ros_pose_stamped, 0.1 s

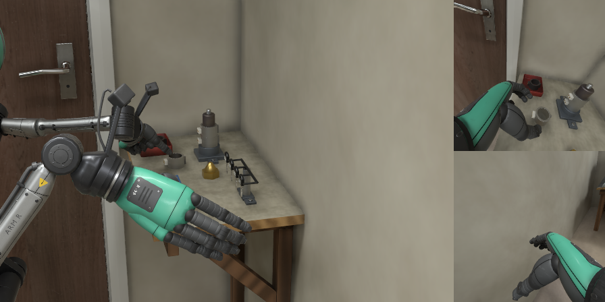R 493 -243 249, 65 50 -57, 58 -81 -5, 96, tips 15 -12 123, 21 106 124, 4 106 125, -13 107 122, -28 104 102. L 414 488 65, 62 38 -69, 52 -85 0, 59, tips 15 -10 124, 24 -84 125, 6 -84 125, -10 -40 65, -21 -40 59. Base. Camera 432 -1109 692, 9 92 -37, 100 -9 0
right_pose: {position: {x: 0.4929, y: -0.2431, z: 0.2488}, orientation: {x: -0.848, y: -0.258, z: -0.433, w: 0.164}}
right_gripper: {position: 0.0960}
right_thumb: {thumb_x: 0.0149, thumb_y: -0.0120, thumb_z: 0.1231}
right_index: {index_x: 0.0211, index_y: 0.1057, index_z: 0.1242}
right_middle: {middle_x: 0.0039, middle_y: 0.1063, middle_z: 0.1253}
right_ring: {ring_x: -0.0126, ring_y: 0.1067, ring_z: 0.1216}
right_little: {little_x: -0.0281, little_y: 0.1044, little_z: 0.1022}
left_pose: {position: {x: 0.4135, y: 0.4882, z: 0.0646}, orientation: {x: -0.885, y: -0.251, z: -0.379, w: 0.105}}
left_gripper: {position: 0.0591}
left_thumb: {thumb_x: 0.0149, thumb_y: -0.0098, thumb_z: 0.1243}
left_index: {index_x: 0.0240, index_y: -0.0838, index_z: 0.1252}
left_middle: {middle_x: 0.0059, middle_y: -0.0839, middle_z: 0.1250}
left_ring: {ring_x: -0.0100, ring_y: -0.0399, ring_z: 0.0652}
left_little: {little_x: -0.0215, little_y: -0.0398, little_z: 0.0588}
base: {forward: 0.0000, left: 0.0000, turn_left: 0.000}

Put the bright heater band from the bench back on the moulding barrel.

right_pose: {position: {x: 0.4930, y: -0.2429, z: 0.2483}, orientation: {x: -0.848, y: -0.258, z: -0.433, w: 0.164}}
left_pose: {position: {x: 0.4147, y: 0.4884, z: 0.0631}, orientation: {x: -0.885, y: -0.251, z: -0.378, w: 0.105}}
left_gripper: {position: 0.0590}
left_thumb: {thumb_x: 0.0153, thumb_y: -0.0097, thumb_z: 0.1243}
left_index: {index_x: 0.0239, index_y: -0.0840, index_z: 0.1252}
left_middle: {middle_x: 0.0064, middle_y: -0.0844, middle_z: 0.1250}
left_ring: {ring_x: -0.0100, ring_y: -0.0400, ring_z: 0.0654}
left_little: {little_x: -0.0207, little_y: -0.0388, little_z: 0.0596}
base: {forward: 0.0000, left: -0.0001, turn_left: 0.000}
